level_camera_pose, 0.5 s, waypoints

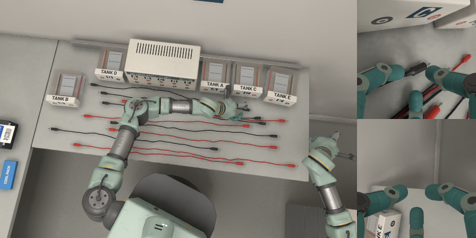R 574 1041 184, 57 70 44, -43 71 -56, 25, tips 0 -21 146, 18 10 146, -18 10 146. L 288 1210 360, 74 64 18, 63 -76 15, 30, tips 0 21 146, 21 -13 147, -21 -13 147. Base. Camera 1242, 0 97 25, 100 0 0
R644760296557570544457571444025t500500500i500500500m500500500 L572803340574564518563424515030t500500500i500500500m500500500 B500500500

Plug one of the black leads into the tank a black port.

R644760296557569544457571444025i500500501 L570801339574564517563424515025t500499500i497503500m503503500
